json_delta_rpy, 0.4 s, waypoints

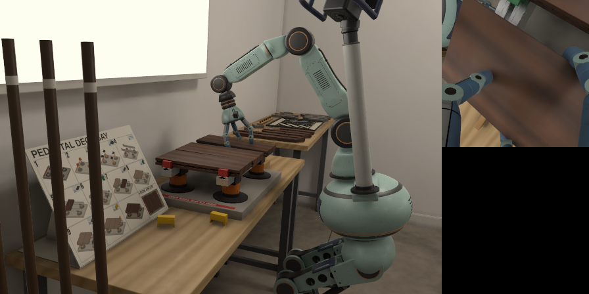R 372 16 155, -39 1 -92, 92 -1 -39, 116, tips 0 -42 151, 74 27 145, -73 23 146. Base. Camera -100 1584 499, 33 -92 -22, -94 -34 5

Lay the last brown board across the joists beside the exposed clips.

{"arm": {"position": {"x": -0.3, "y": 0.0, "z": -3.9}, "rotation": {"roll": 0.1, "pitch": -0.2, "yaw": 0.0}, "grip": 0.71, "thumb": {"thumb_x": 0.0, "thumb_y": -1.0, "thumb_z": 1.0}, "index": {"index_x": -48.1, "index_y": -14.1, "index_z": 4.0}, "middle": {"middle_x": 49.9, "middle_y": -12.5, "middle_z": 2.8}}, "base": {"forward": 0.0, "left": -0.1, "turn_left": 0.0}}
